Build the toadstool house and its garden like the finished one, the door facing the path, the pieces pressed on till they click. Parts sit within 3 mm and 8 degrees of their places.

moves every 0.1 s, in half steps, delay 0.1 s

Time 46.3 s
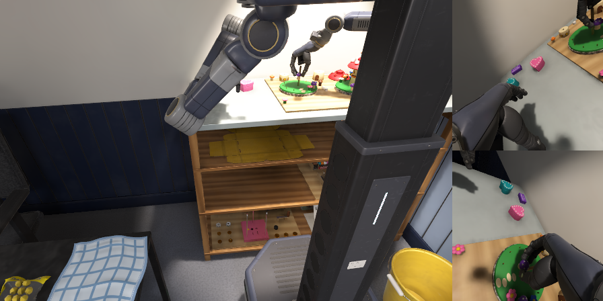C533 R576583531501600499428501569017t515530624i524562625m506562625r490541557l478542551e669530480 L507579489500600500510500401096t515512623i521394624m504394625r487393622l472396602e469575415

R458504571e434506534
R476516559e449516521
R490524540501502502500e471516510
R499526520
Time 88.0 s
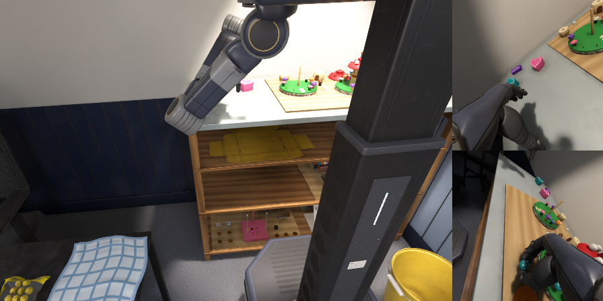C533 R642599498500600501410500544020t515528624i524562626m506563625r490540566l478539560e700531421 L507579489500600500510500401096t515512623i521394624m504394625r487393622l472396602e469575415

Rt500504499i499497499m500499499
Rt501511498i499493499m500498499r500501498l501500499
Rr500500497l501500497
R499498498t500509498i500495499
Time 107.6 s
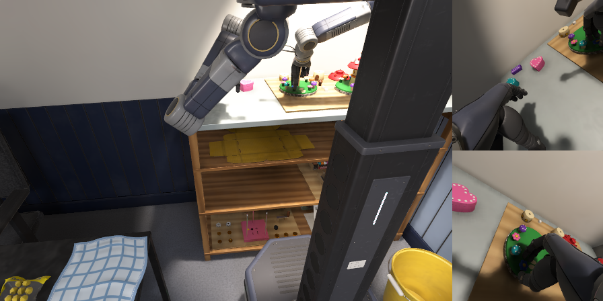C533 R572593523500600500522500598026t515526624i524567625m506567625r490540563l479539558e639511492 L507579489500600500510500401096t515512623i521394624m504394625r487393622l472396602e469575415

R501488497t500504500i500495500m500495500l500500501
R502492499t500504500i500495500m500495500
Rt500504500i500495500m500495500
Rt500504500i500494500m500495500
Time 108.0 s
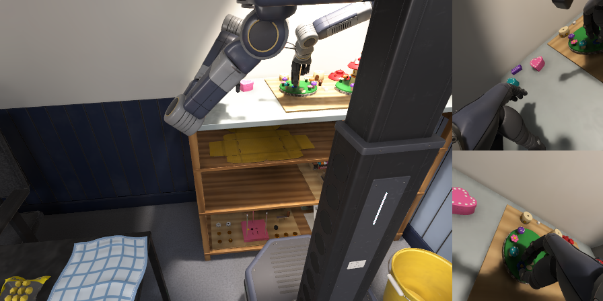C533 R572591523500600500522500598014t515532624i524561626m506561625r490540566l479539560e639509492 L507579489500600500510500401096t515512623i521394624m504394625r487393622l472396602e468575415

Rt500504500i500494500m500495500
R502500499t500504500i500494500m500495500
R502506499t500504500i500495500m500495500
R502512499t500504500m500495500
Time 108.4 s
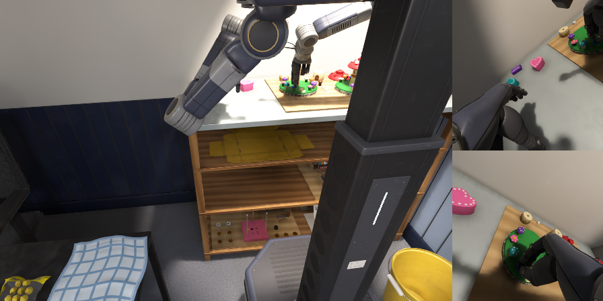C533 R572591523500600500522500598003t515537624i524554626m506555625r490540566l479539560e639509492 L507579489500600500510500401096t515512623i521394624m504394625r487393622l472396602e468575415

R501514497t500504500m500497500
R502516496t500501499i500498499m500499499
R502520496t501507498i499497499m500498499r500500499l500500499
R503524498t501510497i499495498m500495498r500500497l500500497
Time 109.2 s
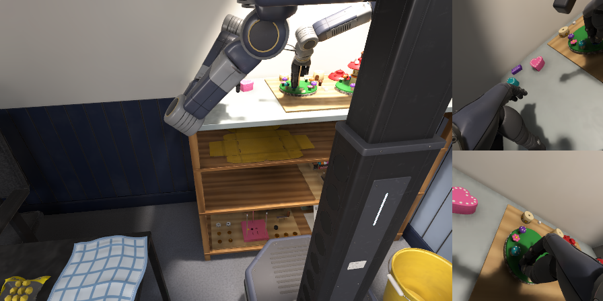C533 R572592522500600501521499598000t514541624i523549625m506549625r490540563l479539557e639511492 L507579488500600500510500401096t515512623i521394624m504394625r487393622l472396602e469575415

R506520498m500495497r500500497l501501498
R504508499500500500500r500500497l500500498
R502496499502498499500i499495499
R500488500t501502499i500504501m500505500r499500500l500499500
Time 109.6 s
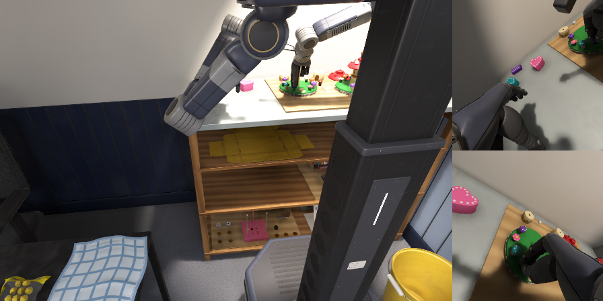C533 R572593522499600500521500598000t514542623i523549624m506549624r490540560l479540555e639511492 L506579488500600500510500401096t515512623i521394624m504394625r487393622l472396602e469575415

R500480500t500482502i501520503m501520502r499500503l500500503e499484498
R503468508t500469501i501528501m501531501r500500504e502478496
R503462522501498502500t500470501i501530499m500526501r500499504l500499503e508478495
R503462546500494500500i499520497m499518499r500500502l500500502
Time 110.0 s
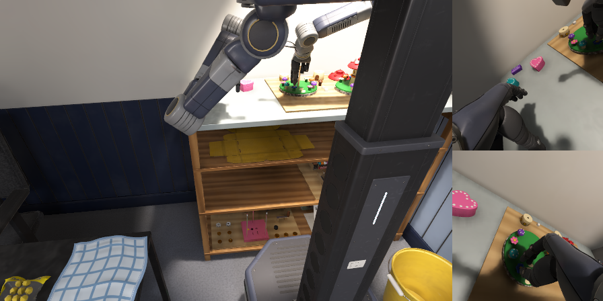C533 R572588524500600501520499598021t515529625i524564628m507566626r490540562l479540556e639508492 L507579489500600500510500401096t515512623i521394624m504394625r487393622l472396602e469575415

R507466565500492500500i499510498r500500502l500500502
R510472574500490500500l500500502
R514476577500488500500m500501500r500500502e512498497
R521480577500488500500e512500497
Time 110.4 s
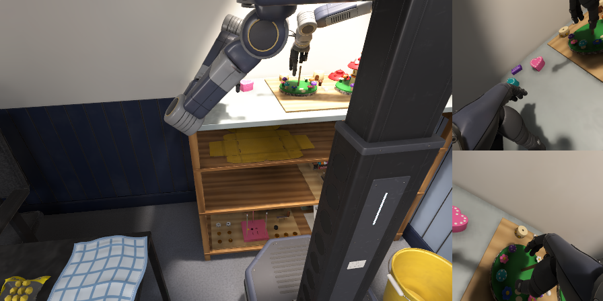C533 R573581537500600501514499599058t515510624i524584625m506584625r490540565l478540559e642506491 L507579489500600500510500401096t515512623i521394624m504394625r487393622l472396602e469575415

R529484577501488502500e513508498
R539490570501488502500e518512498
R550494565500488500500
R562498558500488500500
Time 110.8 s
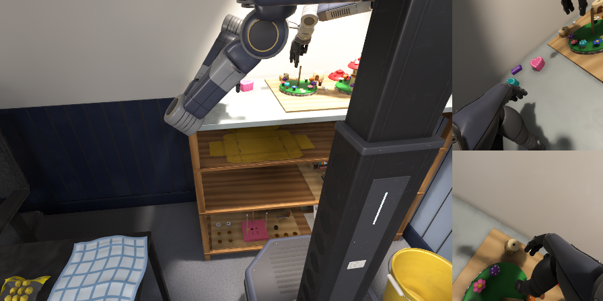C533 R579578554500600500505500600059t515510624i524584625m506584625r490540566l478539560e645507490 L507579489500600500510500401096t515512623i521394624m504394625r487393622l472396602e469575415

R567502547503486501500
R573508536503486501500e543514486
R578512528500488500500
R579518522500490500500
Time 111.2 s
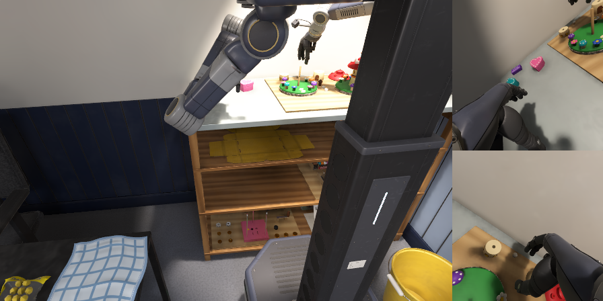C533 R593579566500600501495499600059t515510624i524584625m506584625r490540566l478539560e654510488 L507579489500600500510500401096t515512623i521394624m504394625r487393622l472396602e468575415

R578524516500490500500
R568526513500492500500e532526486
R553528508502494499500e521522491
R533526503502496499500e511518495
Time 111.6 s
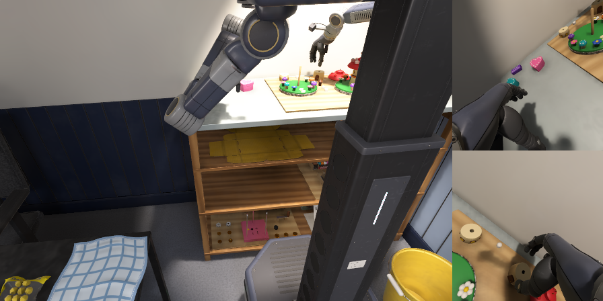C533 R610584570500600500487500599059t515510624i524584625m506584625r490540566l478539560e663516484 L507579489500600500510500401096t515512623i521394624m504394625r487393622l472396602e469575415

R513518498500498500500e503510498
R505508497e500506500
hold
hold
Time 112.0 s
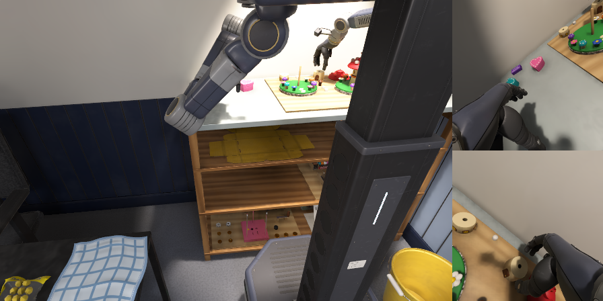C533 R615588571500600500485500599059t515510624i524584625m506584625r490540566l478539560e665518483 L507579489500600500510500401096t515512623i521394624m504394625r487393622l472396602e469575415

R499498498
R499500498
R499506498
R499514498
R499524498
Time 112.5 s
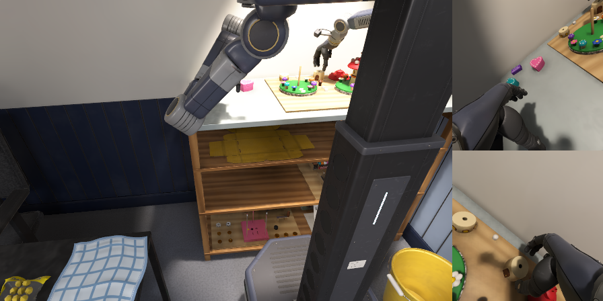C533 R615589571500600500485500599059t515510624i524584625m506584625r490540566l478539560e665519483 L507579489500600500510500401096t515512623i521394624m504394625r487393622l472396602e469575415

R499528498
R499524498
R501516497
R501508497
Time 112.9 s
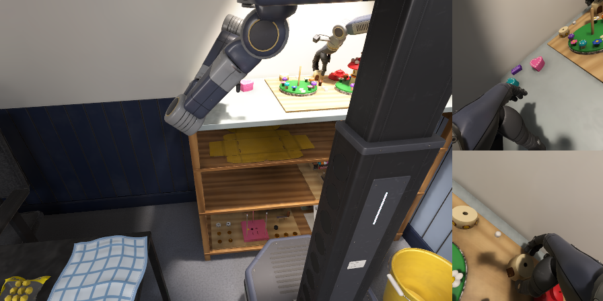C533 R614595571500600500485500599059t515510624i524584625m506584625r490540566l478539560e664522484 L507579489500600500510500401096t515512623i521394624m504394625r487393622l472396602e469575415

hold
hold
Rt500504500i500495500m500496500
Rt500505500i500494500m500495500
Rm500495500
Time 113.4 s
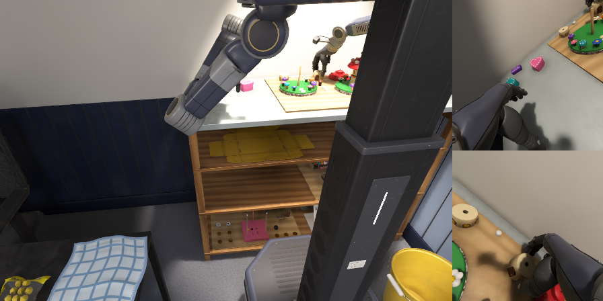C533 R614596571500600500485500599055t515512624i524582625m506582625r490540566l478539560e664523484 L507579489500600500510500401096t515512623i521394624m504394625r487393622l472396602e469575415

Rt500504500i500495500m500495500
Rt500504500i500495500m500495500
Rt500504500m500495500
Rt500499500i500501500m500498500
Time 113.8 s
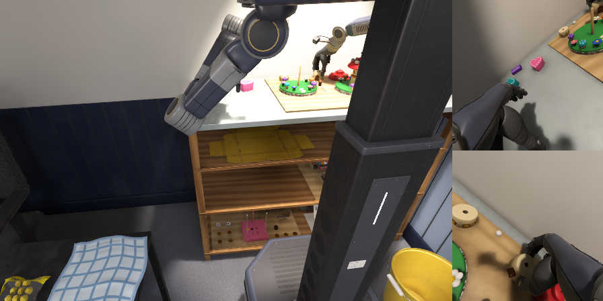C533 R614596571500600500485500599046t515515625i524576625m506577625r490540566l478539560e664523484 L507579489500600500510500401096t515512623i521394624m504394625r487393622l472396602e469575415

Rt501513498i499495500m500495499r500501499l501500499
Rt502527494i499488498m500489497r500500497l501500497
Rt503537489i498483496m500484494
R501496497i498483496r500500497
R501488497t504536489i498480496m499481494r500500497l501500498
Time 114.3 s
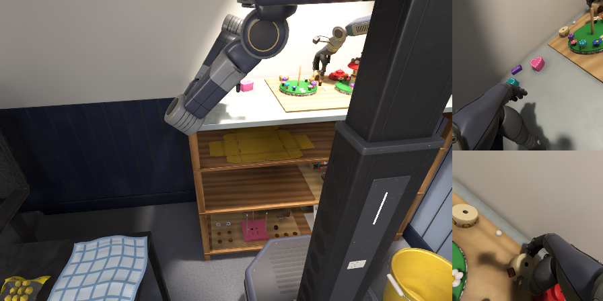C533 R614596571500600500485500599043t515518624i524576625m506575625r490540564l479539557e664523484 L507579489500600500510500401096t515512623i521394624m504394625r487393622l472396602e469575415

R498472497l501501498
R493450490500498500500r500500497l501501498e503474498
R486434483500492500500m500483494r500500497l500500498e505462497
R473426470500484500500e511460491
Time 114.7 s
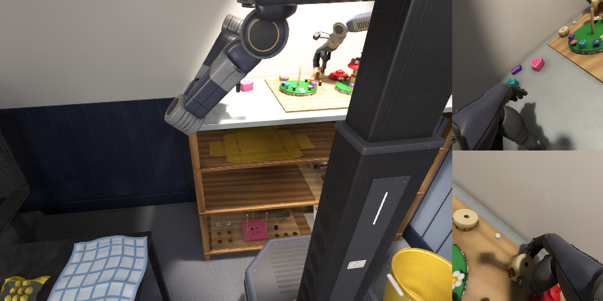C533 R614590570500600500485500599042t514518624i524575626m506574625r490540561l479540555e665520483 L507579489500600500510500401096t515512623i521394624m504394625r487393622l472396602e469575415

R460428457500478500500r500501497l500500498e511466491
R450436449500474500500e511470488
R447442444500470500500e508474490
R443448442500468500500r499501499l500501499e506480491
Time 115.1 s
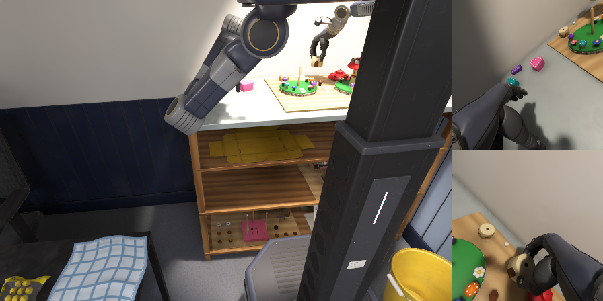C533 R605575562500600501470500595042t514518624i524575626m506574625r490540557l479540553e668511480 L507579489500600500510500401096t515512623i521394624m504394625r487393622l472396602e469575415

R443454439498468501500e502486496
R441466438498468501500e501490497
R441476438500468500500r500502499l500501499
R445490441500470500500
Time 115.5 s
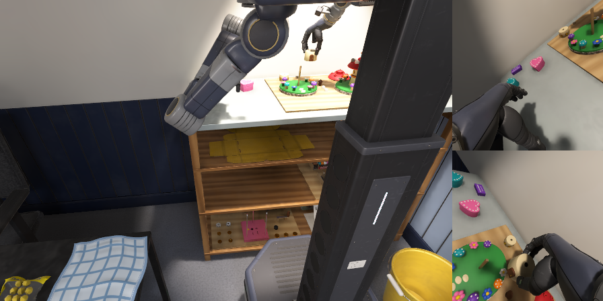C533 R592565549500600500447500585042t514518624i524575626m506574625r490541557l478541552e669507479 L507579489500600500510500401096t515512623i521394624m504394625r487393622l472396602e469575415

R453500450498474501500
R467508464498482501500
R481510479500488500500
R493504490
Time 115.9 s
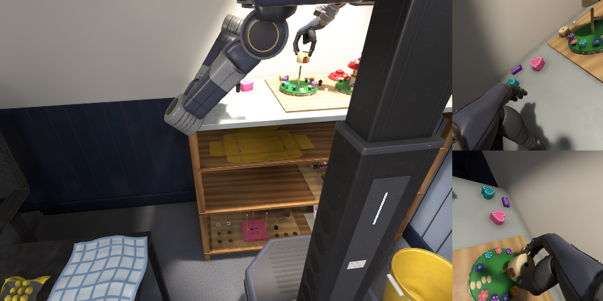C533 R582565539500600500432500573042t514518624i524575626m506574625r490543556l478542551e668509480 L507579489500600500510500401096t515512623i521394624m504394625r487393622l472396602e468575415

R499500496
hold
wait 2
R500502500498502501500
R500504500497506502500e495498503
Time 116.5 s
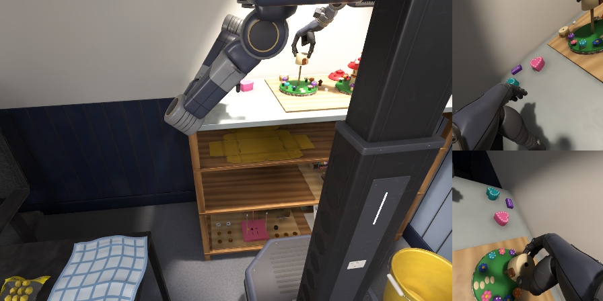C533 R581566538500600500430500571042t514518624i524575626m506574625r490543556l478542551e668509480 L507579489500600500510500401096t515512623i521394624m504394625r487393622l472396602e468575415

R499504498497506502500e495496503
R499504498498506501500
R501506497
R501508497498502501500
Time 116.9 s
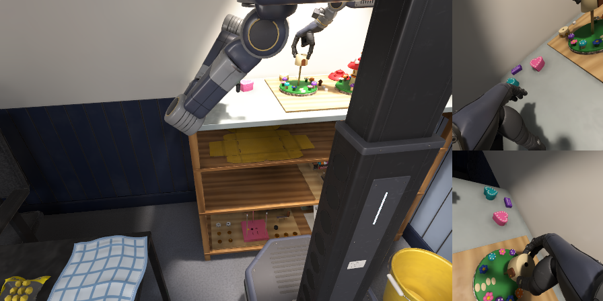C533 R581567538499600498433501574042t514518624i524575626m506574625r490543556l478542551e667509480 L507579489500600500510500401096t515512623i521394624m504394625r487393622l472396602e469574415

R502510499
R502510499t505536488i497481495
hold
R501500497
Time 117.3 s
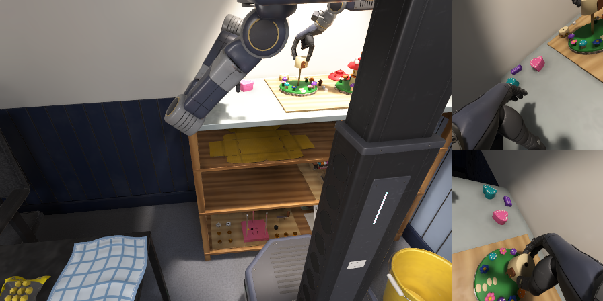C533 R581569538498600497434501575042t515518624i524575626m506574625r490543556l478542551e667510481 L507579489500600500510500401096t515512623i521394624m504394625r487393622l472396602e469574415

hold
hold
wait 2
R499498496
hold
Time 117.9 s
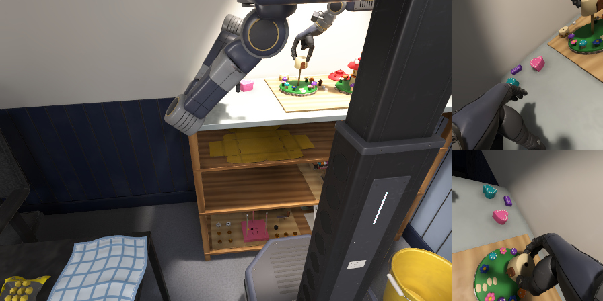C533 R581570538498600497434501575042t515518624i524575626m506575625r490543556l478542551e667510481 L507579489500600500510500401096t515512623i521394624m504394625r487393622l472396602e469574415

hold
R501512497
R501530497
R501548497e494520506
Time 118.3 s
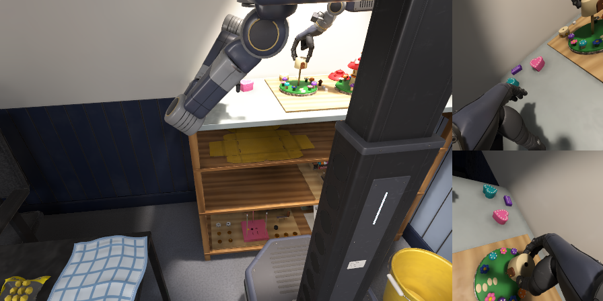C533 R581571538498600497434501575042t515518624i524575626m506575625r490543556l478542551e667511481 L507579489500600500510500401096t515512623i521394624m504394625r487393622l472396602e469574415

R501562497e493524507
R501566497
R499560496
R499542496
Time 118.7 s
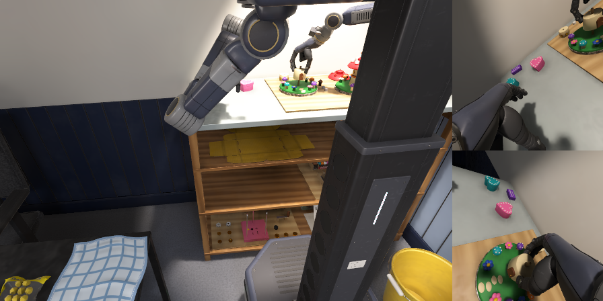C533 R581584538498600497434501575042t515518624i524575626m506574625r490543556l478542551e666517482 L507579489500600500510500401096t515512623i521394624m504394625r487393622l472396602e469575415

R499524496t502528493i499485497m500487496
R501510497t501510499i500495499m500495499
Rt500499500i500501500m500501500
Rt501498500i499502500m500502500
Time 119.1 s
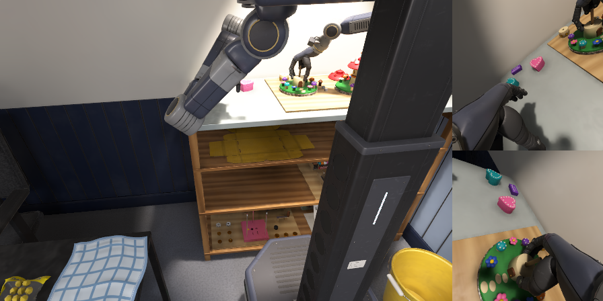C533 R581591538498600497434501575043t515517624i524575626m506575625r490543556l478542551e666521482 L507579489500600500510500401096t515512623i521394624m504394625r487393622l472396602e469575415

Rt501497500i499503500m500503500
Rt501497500i500504500m500504500
Rt500494500i500506500m500507500r500498504l501498502
Rt500496500i500503500m500504500r500499504l501497503
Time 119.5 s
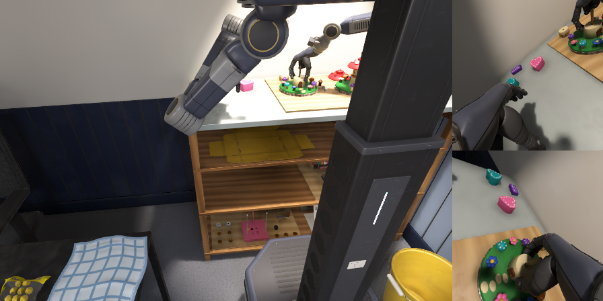C533 R580591538498600497434501575050t515514625i523579626m506578625r490543556l478542551e666521482 L507579489500600500510500401096t515512623i521394624m504394625r487393622l472396602e469575415

Rt500499500r500498507l501498506
Rt500501500m500499500l500499505
Rr500500504
Rr500500502l500500502
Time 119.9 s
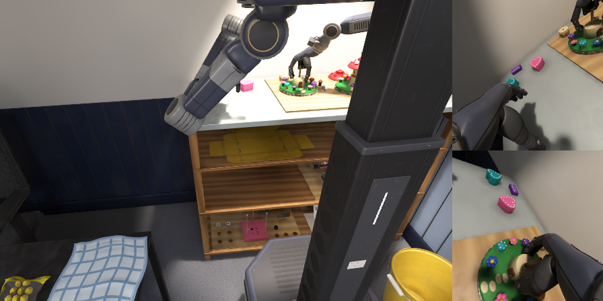C533 R580591538498600497434501575056t515511624i523582626m506582625r490541562l479539556e666521482 L507579489500600500510500401096t515512623i521394624m504394625r487393622l472396602e469575415

R501498497r500500502l500500502
hold
Rr500500502
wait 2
R501484497t500498500i500502500m500503500
R501466497e502480499
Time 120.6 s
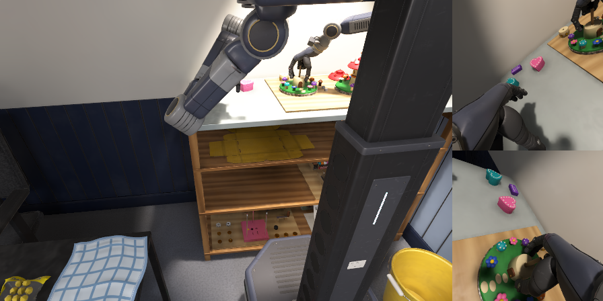C533 R580590538498600497434501575056t515511624i523582626m506582625r490541566l478539559e666521482 L507579489500600500510500401096t515512623i521394624m504394625r487393622l472396602e469575415

R505440492500504500500e504460495
R507422486502508499500e510450489
R516430473500514500500e517454482
R525446462500520500500e524454475
